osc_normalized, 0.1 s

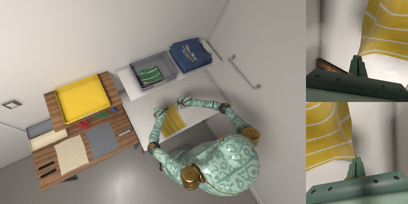R 570 -129 918, 41 8 -91, 91 -3 41, 2. L 577 110 930, 41 -7 -91, -91 3 -41, 2. Base. Camera 212 473 2344, 31 -25 -92, -49 -87 7

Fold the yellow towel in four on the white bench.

[0.032, 0.004, -0.005, -0.007, -0.020, 0.002, 0.95, 0.032, -0.003, -0.004, 0.000, -0.035, 0.001, 0.95, 0.000, 0.000, 0.000]
